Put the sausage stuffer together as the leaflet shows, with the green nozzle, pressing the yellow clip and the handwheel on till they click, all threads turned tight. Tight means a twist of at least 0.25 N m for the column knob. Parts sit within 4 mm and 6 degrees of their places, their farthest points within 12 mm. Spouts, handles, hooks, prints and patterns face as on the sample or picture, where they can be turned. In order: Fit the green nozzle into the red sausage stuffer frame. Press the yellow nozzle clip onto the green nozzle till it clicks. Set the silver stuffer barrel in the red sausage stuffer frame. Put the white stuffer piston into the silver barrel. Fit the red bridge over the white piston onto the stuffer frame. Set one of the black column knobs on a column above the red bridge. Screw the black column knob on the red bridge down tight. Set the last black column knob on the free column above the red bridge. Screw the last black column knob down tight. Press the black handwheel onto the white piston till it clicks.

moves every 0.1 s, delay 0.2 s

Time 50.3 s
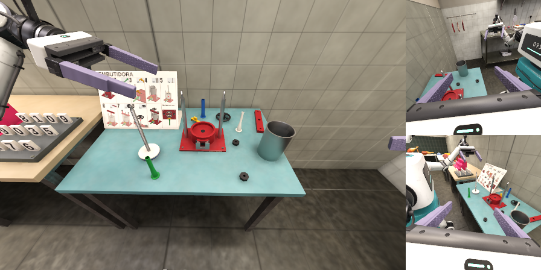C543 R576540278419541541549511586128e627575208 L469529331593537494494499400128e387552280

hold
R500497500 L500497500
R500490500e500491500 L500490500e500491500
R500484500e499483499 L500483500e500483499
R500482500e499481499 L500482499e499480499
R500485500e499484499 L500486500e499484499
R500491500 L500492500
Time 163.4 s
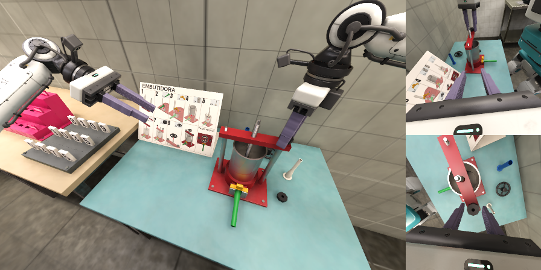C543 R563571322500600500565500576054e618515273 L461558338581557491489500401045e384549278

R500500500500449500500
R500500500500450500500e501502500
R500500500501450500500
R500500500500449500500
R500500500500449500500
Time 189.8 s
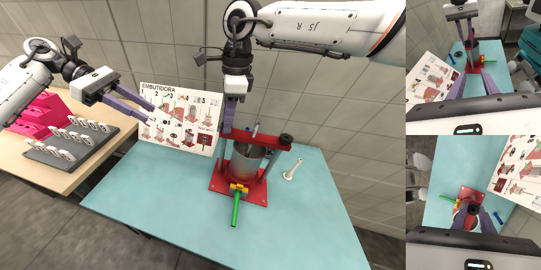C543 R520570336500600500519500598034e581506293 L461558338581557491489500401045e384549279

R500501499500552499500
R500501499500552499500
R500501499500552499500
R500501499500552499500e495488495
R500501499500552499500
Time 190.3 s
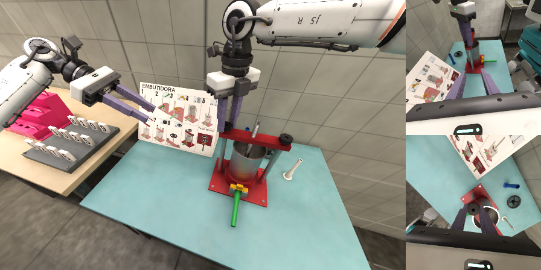C543 R520570336500600500593500537034e580501291 L461558338581557491489500401045e384549278

R500501499500551499500
R499501499500551499500
R499500499500552499500
R499500499500552499500e491487493
R499500499500552499500
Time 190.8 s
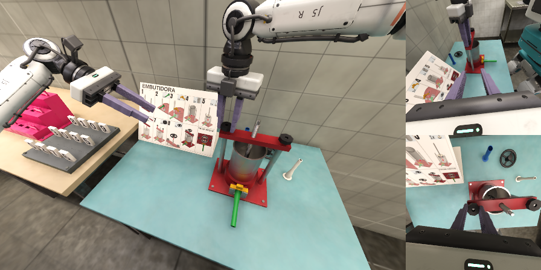C543 R520570336500600500587500450034e578496288 L461558338581557491489500401045e384549278

R499500499500552499500
R499500500500551499500
R499500500500551500500
R499500500500548500500
R499500500500530500500
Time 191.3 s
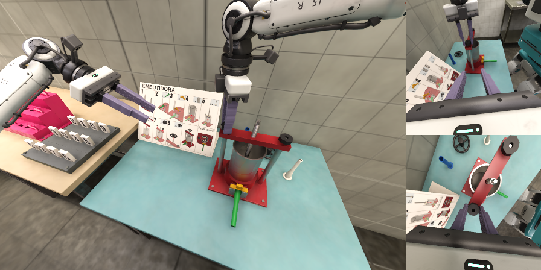C543 R520570336500600500495500400034e574490285 L461558338581557491489500401045e384549278

R499500500500510500500
hold
hold
R499500500500500500520
hold
hold
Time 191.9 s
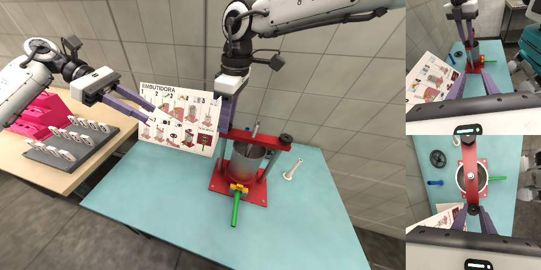C543 R520570336500600500451500413034e571487283 L461558338581557491489500401045e384549278

hold
hold
hold
R500500500500488500500
R501500500500467500500
R501500500500453500500
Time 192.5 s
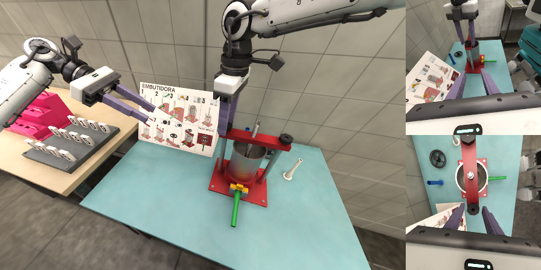C543 R520570336500600500451500413054e571487283 L461558338581557491489500401045e384549278

R501500500500450500500
R500500500500450499500e505508505
R500500500500449500500
R500500500499449500500
R500500500499449500500
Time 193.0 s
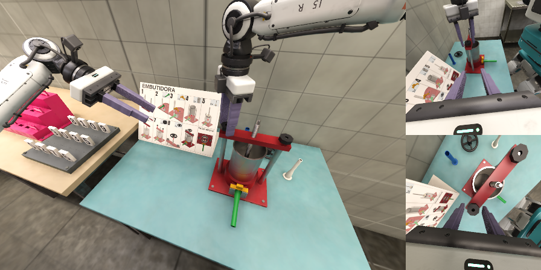C543 R520570336501600500530500405054e575492286 L461558338581557491489500401045e384549278

R500500501500449500500
R500500500500450500500
R500500499500450500500e504507503
R500500500500449500500
R500500500500449500500
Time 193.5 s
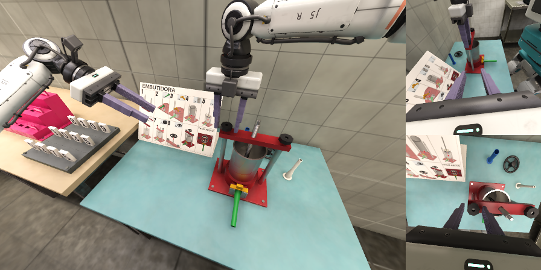C543 R520570336501600499596499472054e578498290 L461558338581557491489500401045e384549278

R500500500500449500500
R500500500499449500500
R500500500499449500500e501507503
R500501501500450500500
R500500500500450500500
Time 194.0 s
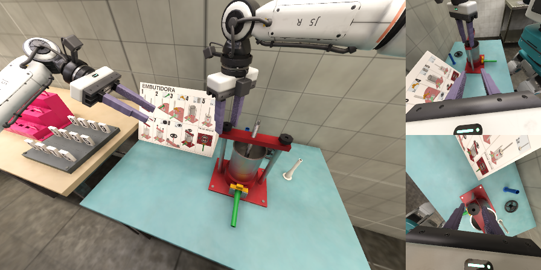C543 R520570336501600500582499557054e580503292 L461558338581557491489500401045e384549278

R500500500499449500500
R500500500499449500500
R500500500500449500500
R500500500500449500500e502504501
R500500499500449500500
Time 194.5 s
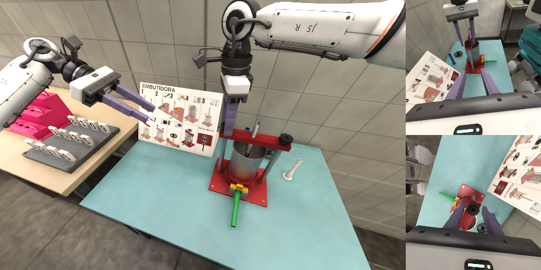C543 R520570336501600500489500599054e581508293 L461558338581557491489500401045e384549278

R499500499499449500500
R500500500499450500500
R500501501500450500500
R500500500500449500500
R500500500500449500500e499502501
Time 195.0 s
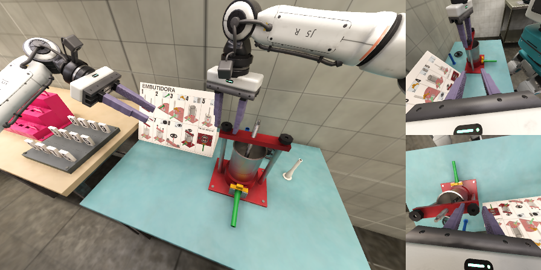C543 R520570336500600500411500546054e582512294 L461558338581557491489500401045e384549278

R500500500500461500500
R500500500500482500500
hold
R500500500
R500500500500500500460
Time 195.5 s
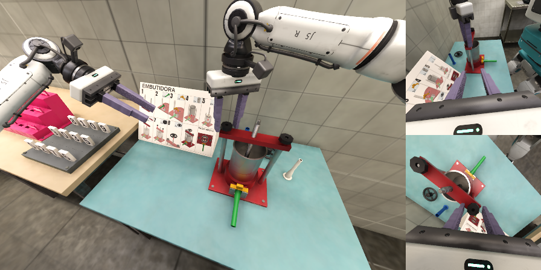C543 R520570336500600500404500473054e582513295 L461558338581557491489500401045e384549278

R500500500500500500460
R500500500500500500460
hold
R500500500500500500460
R500500500500500500490
R500500500500512500490
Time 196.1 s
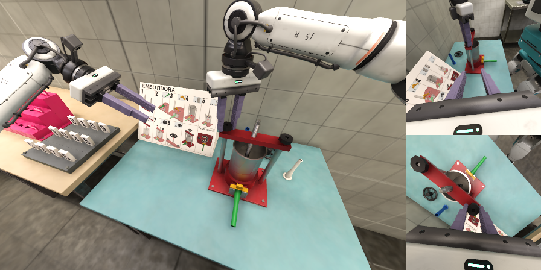C543 R520570336500600500404500473034e582513295 L461558338581557491489500401045e384549278

R500500500500533500490
R500500500500546500500
R500500500500550500500
R500500500500551500500
R500500500500551500500
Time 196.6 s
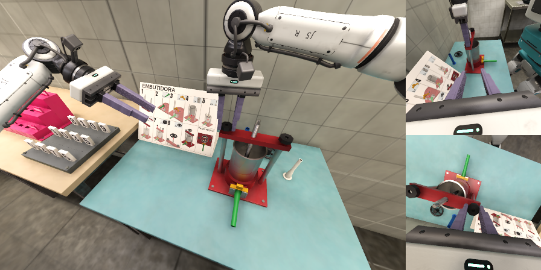C543 R520570336500600500403500525034e582512295 L461558338581557491489500401045e384549278

R500500500500551499500e498490497
R500500500500551499500
R500500500500551500500
R500500500500551500500
R500500500500551499500
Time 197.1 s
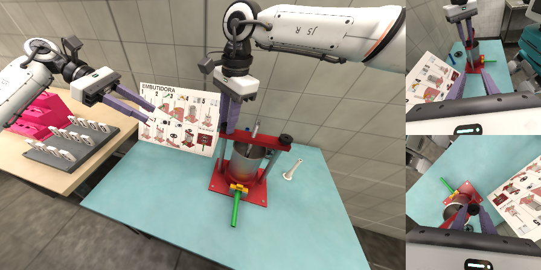C543 R520571336500600500467500594034e582509294 L461558338581557491489500401045e384549278

R500500500500551499500
R500500500500551499500e497489495
R500500500500550499500
R500500500500550499500
R500500500500551499500
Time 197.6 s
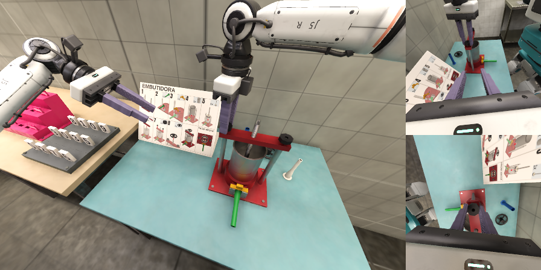C543 R520570336500600500560500580034e581504292 L461558338581557491489500401045e384549278

R500500499500551500500
R500500499500551499500
R500500499500551499500e494488495
R500500499500551500500
R500500499500551500500
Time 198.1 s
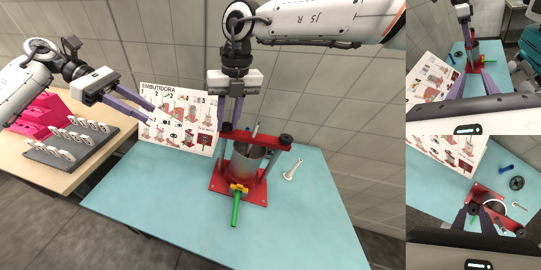C543 R520571336500600500600500494034e579500290 L461558338581557491489500401045e384549278

R500500499500551499500
R500500499500551499500
R500500499500550500500
R500500499500550500500e491487493
R500500499500551499500
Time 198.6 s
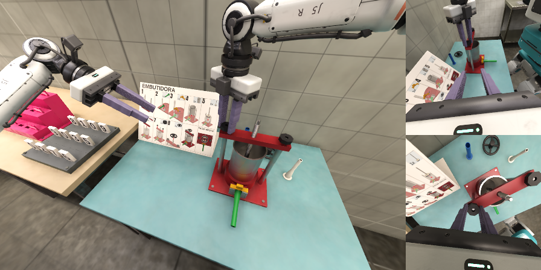C543 R520571336500600500551500414034e577495288 L461558338581557491489500401045e384549278

R499500500500551499500
R499500500500551500500
R500500500500539500500
R500500500500518499500
hold
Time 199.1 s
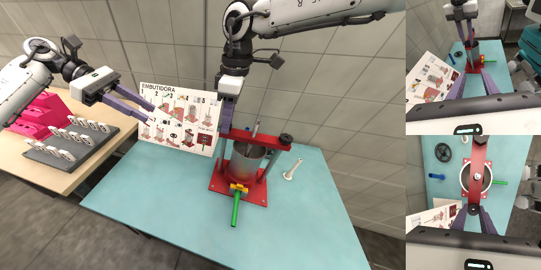C543 R520571336500600500459500409034e572488284 L461558338581557491489500401045e384549279

hold
R500500500500500500520
hold
hold
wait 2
R500500500
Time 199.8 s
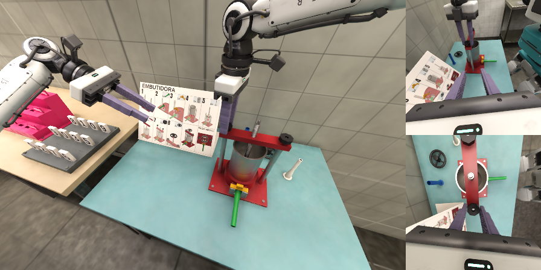C543 R520571336500600500451500413049e572487283 L461558338581557491489500401045e384548279

R500500500500496500500
R500500500500478500500
R500500500500459500500
R500500500500451500500
R500500500500450500500
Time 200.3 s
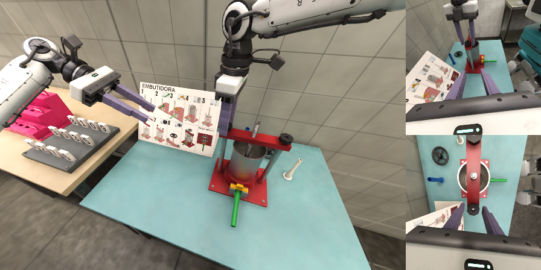C543 R520570336500600500464500407054e572488284 L461558338581557491489500401045e384549279

R500500500500449500500
R500500500500449500500
R500500500500449500500
R500500500500450500500e503507504
R500500500500450499500
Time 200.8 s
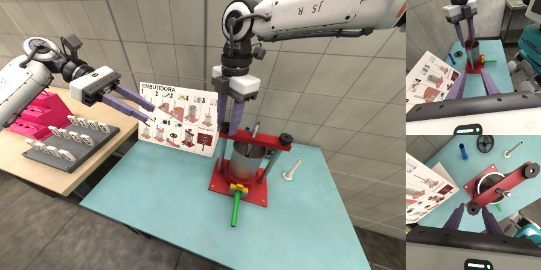C543 R520570336500600500557500418054e577494288 L461558338581557491489500401045e384548278

R500500500500449500500
R500501500500449500500
R500500500500449500500
R500500500499449500500
R500500500499449500500
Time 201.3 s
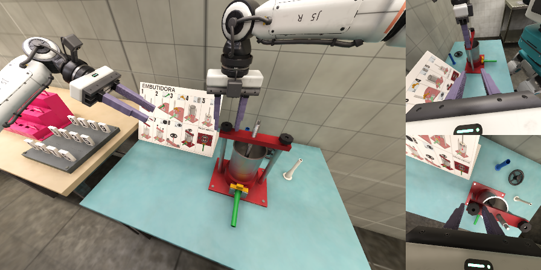C543 R520571336501600500600499501054e579500290 L461558338581557491489500401045e384549278

R500500500500450500500e502506503
R500500500500450500500
R500500500500449500500
R500501500500449500500
R500500500499449500500
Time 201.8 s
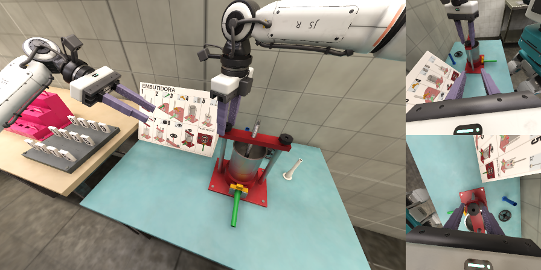C543 R520571336501600500555499584054e581505292 L461558338581557491489500401045e384549278

R500500500499449500500e500505502
R500500500500449500500
R500500500500449500500
R500500500500450500500
R500500500500450500500
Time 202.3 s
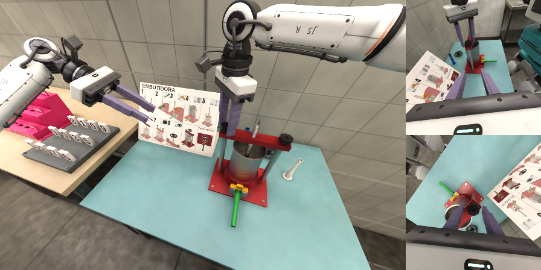C543 R520571336500600500460500592054e582509293 L461558338581557491489500401045e384549278

R500500500499449500500
R500500500499449500500
R499500500500449500500e499503501
R500500500500453500500
R500500500500471500500
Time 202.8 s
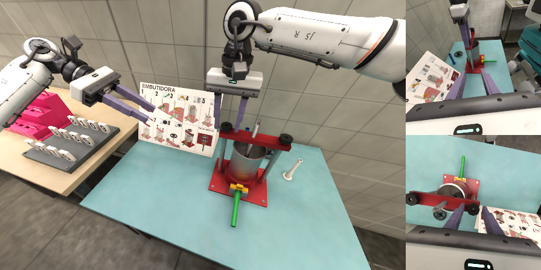C543 R520571336500600500402500518054e582513295 L461558338581557491489500401045e384549278

R500500500500490500500
R500500500
R500500500500501500460
R500500500500501500460
R500500500500500500460
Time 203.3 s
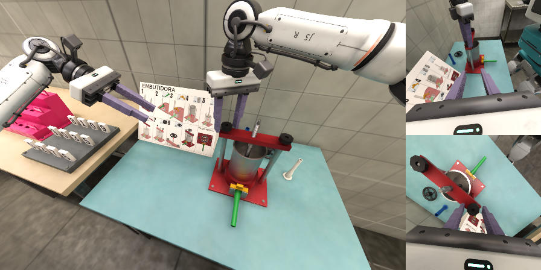C543 R520570336500600500404500473054e582514295 L461558338581557491489500401045e384548279

R500500500500500500460
R500500500500500500490
R500500500500500500490
R500500500500504500490
R500500500500522500500
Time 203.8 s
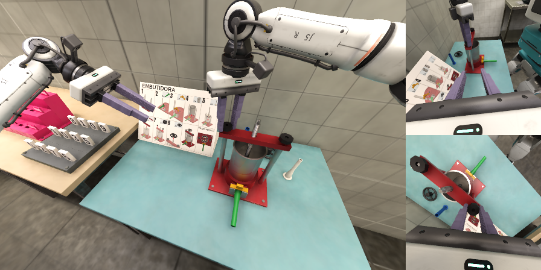C543 R520570336500600500404500473034e582514295 L461558338581557491489500401045e384548279

R500500500501541500500
R500500500501549499500
R500500500500550499500e499491497
R500500500500551499500
R500500500500551499500
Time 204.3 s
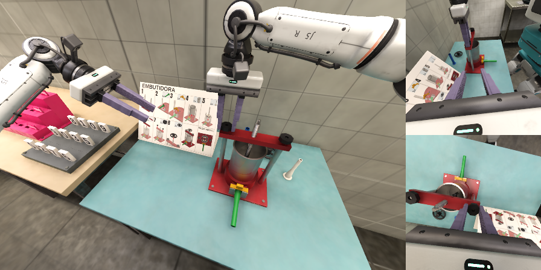C543 R520570336500600500406500534034e582513295 L461558338581557491489500401045e384548278

R500500500500551499500
R500500500500551499500
R500500500500551499500
R500500500500551499500e497490497
R500500500500551499500
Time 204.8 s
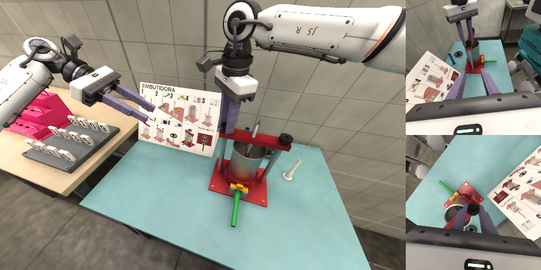C543 R520571336500600500476500597034e582509294 L461558338581557491489500401045e384549279

R500500500500551499500
R500500500500551499500
R500500500500551499500
R500500499500550499500e496489496
R500500499500550499500
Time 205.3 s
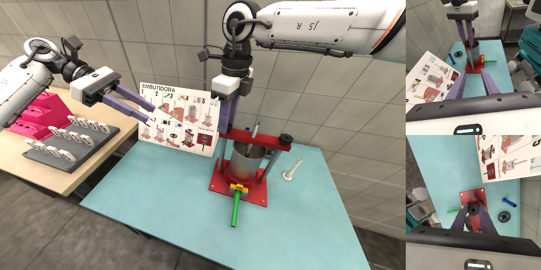C543 R520571336500600500560500580034e581505292 L461558338581557491489500401045e384549278

R500500499500551499500
R500500499500551499500
R500500499500551500500
R500500499500551500500e494489495
R500500499500551499500
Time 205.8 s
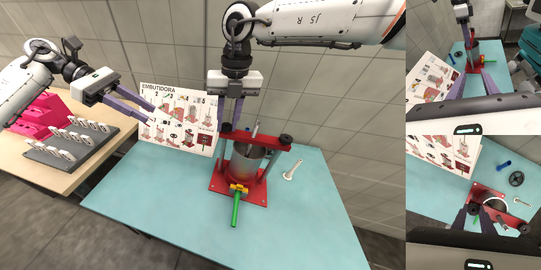C543 R520571336500600500600500494034e579500290 L461558338581557491489500401045e384549278

R500500499500551499500
R500500499500551500500
R500500499500550500500
R499500499500550499500
R499500499500551499500e490487493
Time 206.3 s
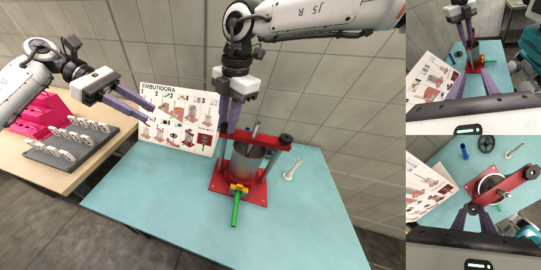C543 R520571336500600500542500409034e577494287 L461558338581557491489500401045e384549278

R499500499500551500500
R500500500500547500500
R500500500500529500500
R499500500500510500500
hold
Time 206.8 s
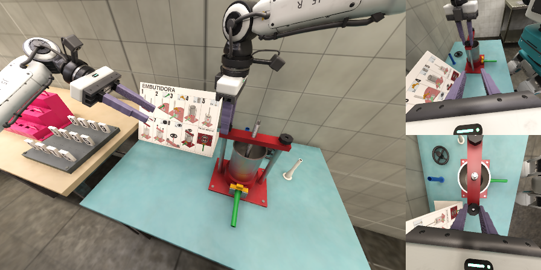C543 R520571336500600500454500411034e573488284 L461558338581557491489500401045e384549278

hold
R500500500500500500520
hold
hold
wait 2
R500500500
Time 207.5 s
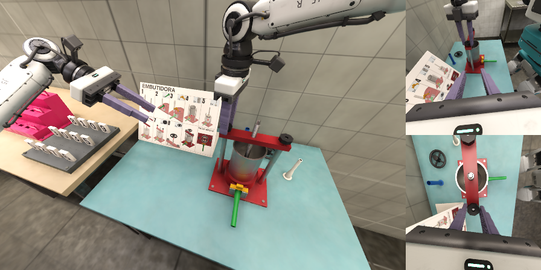C543 R520571336500600500451500413049e572488284 L461558338581557491489500401045e384549278

R500500500500488500500
R500500500500467500500
R500500500500454500500
R500501500500450500500
R500500500500449500500
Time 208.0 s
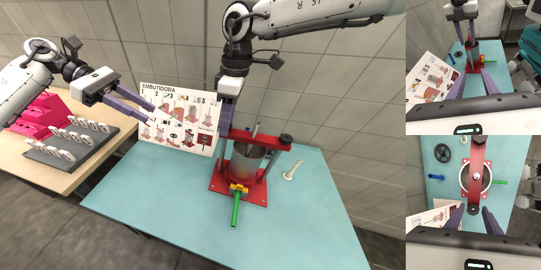C543 R520571336500600500473500404054e574489285 L461558338581557491489500401045e384549278

R500500500500449499500
R500500500500449500500
R500500500500449500500e504508504
R501500500500449500500
R500500500500449500500
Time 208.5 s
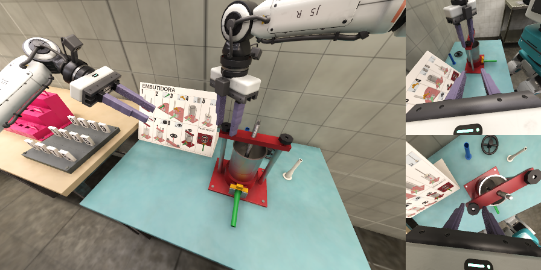C543 R520571336501600500565499424054e578496288 L461558338581557491489500401045e384549278

R500501500500450500500
R500501500500450500500
R500500500500449500500
R500500500499449500500e501506503
R500500500499449500500
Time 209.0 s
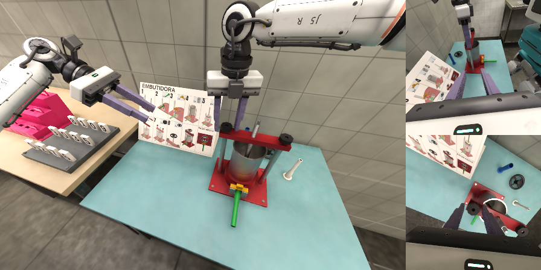C543 R520571336501600500599499511054e580501291 L461558338581557491489500401045e384549278

R500500500500449500500
R500500501500450500500
R500500500500450500500
R499500500500449500500
R500500500500449500500
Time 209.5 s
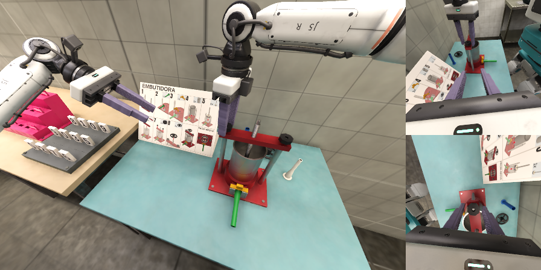C543 R520571336501600500546500589054e581506292 L461558338581557491489500401045e384549278

R500500500500449500500e500505502
R500500500499449500500
R500500500499449500500
R500500500500449500500
R500501500500450500500
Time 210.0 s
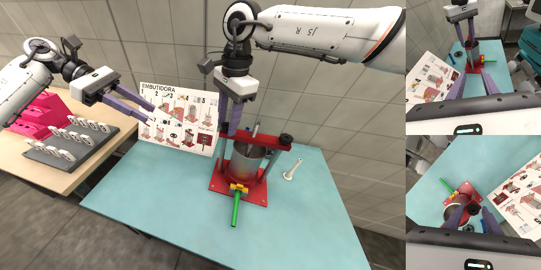C543 R520571336500600500452500587054e582510294 L461558338581557491489500401045e384548279

R500500499500450500500e499503502
R500500500500449500500
R500500500500449500500
R500501500500461500500
R500500500500482500500
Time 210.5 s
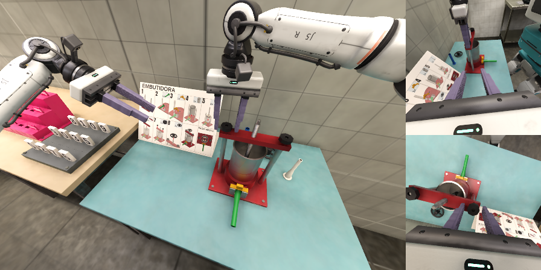C543 R520571336500600500400500508054e583513295 L461558338581557491489500401045e384549279

hold
hold
R500500500500500499460
R500500500500500499460
R500500500500500500460
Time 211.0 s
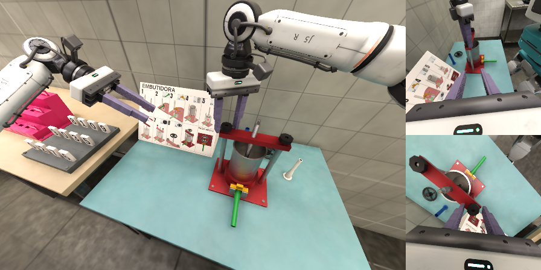C543 R520571336500600500404500473054e583515295 L461558338581557491489500401045e384549278

hold
R500500500500500500460
R499500500500500500466
hold
hold
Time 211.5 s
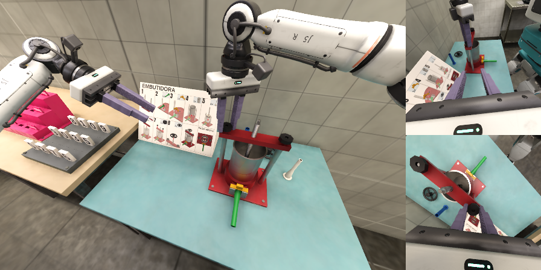C543 R520571336500600500404500473034e582514295 L461558338581557491489500401045e384549278

R500500500500512500500
R500500500500533500500
R500500500500546500500
R500500500501550500500e501492497
R500500500501551500500
R500500500501551500500
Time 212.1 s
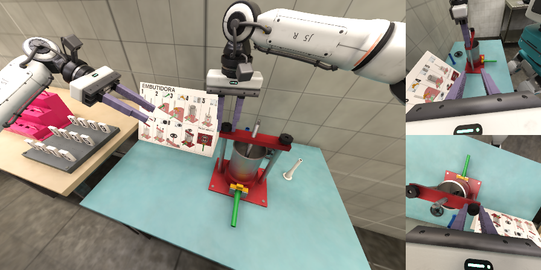C543 R520571336500600500403500525034e582514295 L461558338581557491489500401045e384549278

R500500500501551500500
R500500500501551500500e499491497
R500500500501551499500
R500500500501551499500
R500500500501550499500
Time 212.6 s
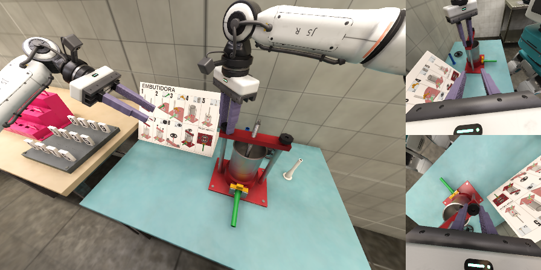C543 R520571336500600500467500594034e582509294 L461558338581557491489500401045e384548278

R500500500501550499500
R500500500500551499500e497489496
R500500499500551499500
R500500499500551499500
R500500499500551499500
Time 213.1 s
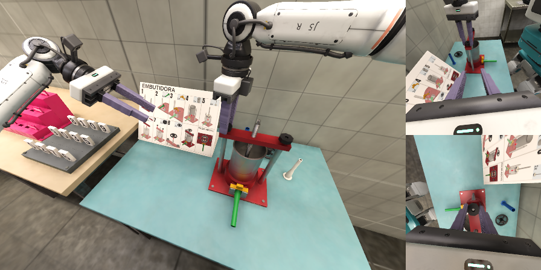C543 R520571336500600500560500580034e581505292 L461558338581557491489500401045e384549279

R500500499500551499500
R500500499500551499500
R500500499500551499500
R500500499500551499500e493488495
R500500499500551499500
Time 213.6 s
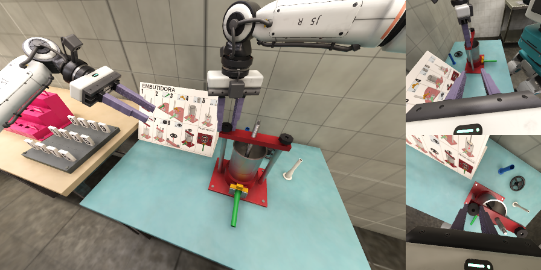C543 R520571336500600500600500494034e580501290 L461558338581557491489500401045e384549278

R500500499500551499500
R499500499500550499500
R499500499500550499500
R499500499500551500500
R499500499500551500500e491487494
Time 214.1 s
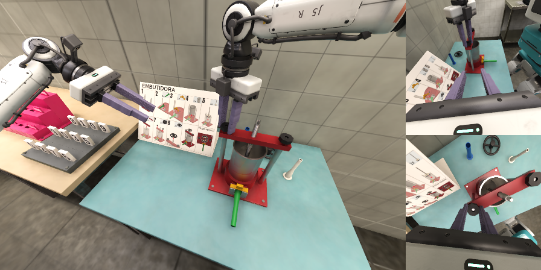C543 R520571336500600500559500419034e577495288 L461558338581557491489500401045e384548278

R499500499500551500500
R499500499500551500500
R499500500500539500500
R499500500500518500500
hold
